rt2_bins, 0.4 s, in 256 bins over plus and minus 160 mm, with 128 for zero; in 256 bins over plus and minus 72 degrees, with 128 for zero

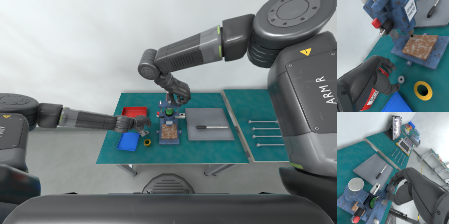R 429 -47 1057, 0 0 -100, 9 -100 0, 22, tips 15 27 124, 24 66 125, 6 64 126, -10 40 66, -21 40 59. L 420 146 811, -1 0 -100, -87 50 0, 41, tips 15 -19 125, 24 -75 125, 6 -75 125, -10 -40 66, -21 -39 59. Base. Head 0 52. Camera 70 1 1443, 61 0 -79, 0 -100 0

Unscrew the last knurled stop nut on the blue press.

0 128 128 128 128 128 198 243 130 143 123 127 122 126 127 121 125 128 128 124 129 128 126 128 128 128 128 128 128 145 128 128 128 128 128 128 128 128 128 128 128 128 128 128 128 128 128 128 128 128
